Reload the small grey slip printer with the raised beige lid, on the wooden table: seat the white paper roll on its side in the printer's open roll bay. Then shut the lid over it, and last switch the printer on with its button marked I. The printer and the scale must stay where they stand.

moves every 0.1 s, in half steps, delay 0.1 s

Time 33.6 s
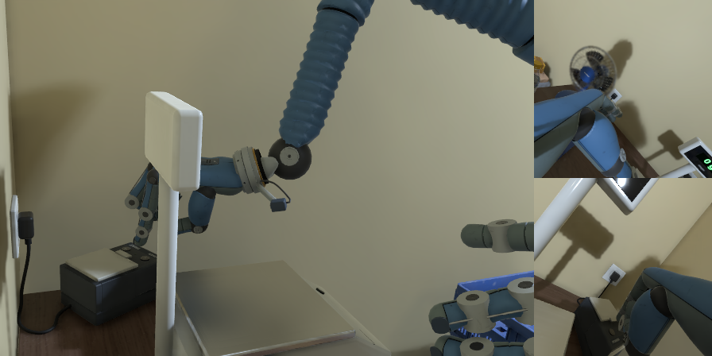C515 R452597472448585505415448489000t537569629i532576698m511570620r481564607e554460506 L555553360417532546545488589153t526517696i537333699m507332700r478331694e634433330

R511534501e488536489
R506532500e487542488
R504526499t500501500e488538489
R503516500e492526491
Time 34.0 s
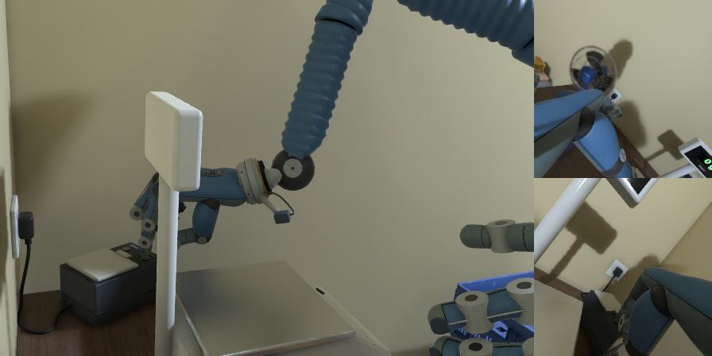C515 R453603472448585505415449489000t537570629i532577698m511570620r481564607e553464506 L555553360417532546545488589153t526517696i537333699m507332700r478331694e634433330

Ri500497499e493520492
Ri500497499
hold
hold
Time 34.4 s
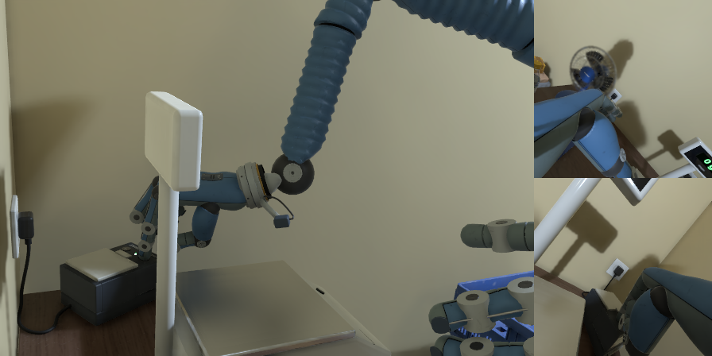C515 R453604472448585505415448489000t537571629i532576698m511570620r481564607e553466505 L555553360417532546545488589153t526517696i537333699m507332700r478331694e634433330

hold
R508482501
R515456503
R526420509
R540390516
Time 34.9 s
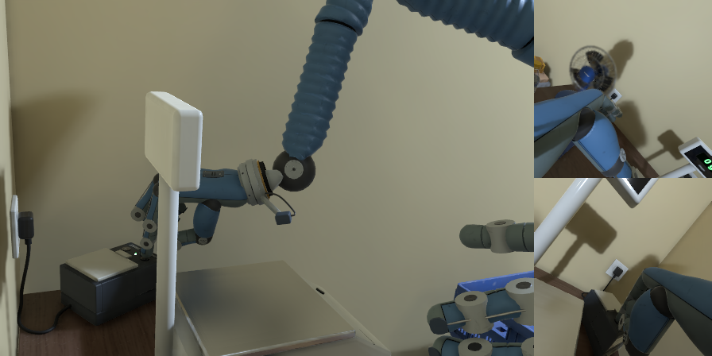C515 R454601472448585505415449489000t537571629i532575698m511570620r481564607e553464506 L555553360417532546545488589153t526517696i537333699m507332700r478331694e634433330

R556376528e547396542
R570376538e554394551
R579384548e561400558
R580392550e563406557
